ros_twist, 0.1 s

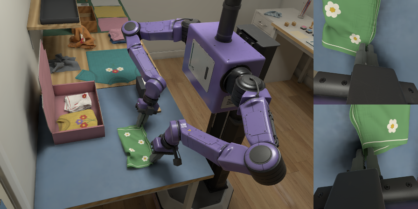R 368 -29 20, 33 12 -94, 94 -2 33, 10. L 370 184 21, 33 -21 -92, -94 2 -35, 4. Base. Camera 631 825 896, -28 -71 -64, -95 31 7

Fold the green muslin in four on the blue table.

right_twist: {linear: {x: -0.010, y: 0.003, z: -0.001}, angular: {x: -0.04, y: 0.15, z: 0.01}}
right_gripper: {position: 0.017}
left_twist: {linear: {x: -0.002, y: 0.006, z: 0.007}, angular: {x: -0.01, y: 0.16, z: 0.00}}
left_gripper: {position: 0.011}
cmd_vel: {linear: {x: 0.000, y: 0.000}, angular: {z: 0.00}}
